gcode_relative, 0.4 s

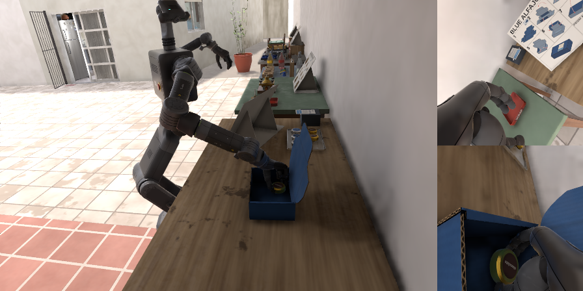R 187 -673 22, 9 -33 -94, 96 26 0, 50, tips 16 15 124, 23 80 125, 6 79 125, -10 43 56, -22 42 51. L 425 311 342, 22 14 -96, -57 82 -1, 44, tips 15 -17 124, 23 -76 125, 6 -76 125, -10 -40 67, -21 -39 59. Base. Camera -364 -1472 664, 33 85 -42, 91 -40 -8

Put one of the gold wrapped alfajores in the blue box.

T1 G91 G1 X0.0 Y-0.5 Z-0.4 A0.0 B0.0 C0.0 S55.9
T1 M100 (thumb) -0.9 -17.3 2.2
T1 M100 (index) 0.5 12.7 1.0
T1 M100 (middle) 0.5 9.1 1.4
T2 G91 G1 X-0.1 Y0.3 Z0.0 A0.0 B0.0 C0.0 S44.1
